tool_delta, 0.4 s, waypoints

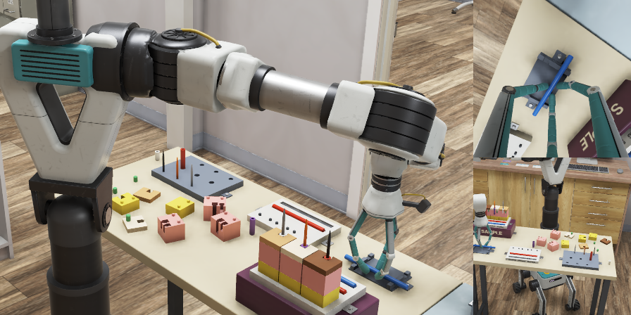R 321 882 1331, 0 100 0, -71 0 -71, 20, tips 0 -16 200, 15 8 200, -14 8 200. Base. Camera 902, 1 42 91, 100 -3 0

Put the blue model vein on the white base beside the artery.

R500500500500500500480t500509496i489493496m511493496 B500500500
